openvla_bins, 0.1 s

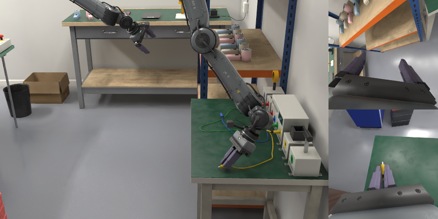R 231 201 1463, -58 79 21, -23 -41 88, 11. L -79 -356 2126, 59 45 67, -31 89 -33, 94. Base. Camera 833, -2 -91 -42

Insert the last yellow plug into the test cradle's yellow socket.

129 120 126 128 122 125 0 128 128 128 128 128 128 255 128 128 128
